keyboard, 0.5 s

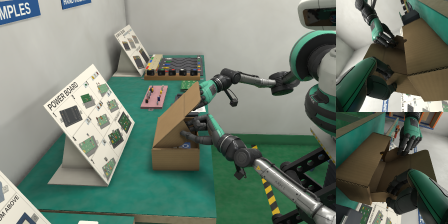R 52 438 1000, -91 41 5, -10 -12 -99, 9, tips 13 34 123, 23 58 124, 6 58 124, -10 43 56, -22 42 51. L 39 437 803, -96 10 27, -23 31 -92, 0, tips 14 -41 122, 23 -54 124, 6 -56 124, -10 -43 56, -22 -41 51. Base. Camera 571, -1 42 91, 100 3 0

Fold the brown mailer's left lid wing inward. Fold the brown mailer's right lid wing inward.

R> d32 r7 w10 k2 q11 l13 x3 thumb 1 -1 0 index 0 1 1 middle 0 2 1 ring 0 0 2 L> thumb 1 2 1 index 0 -1 0 middle 0 1 0
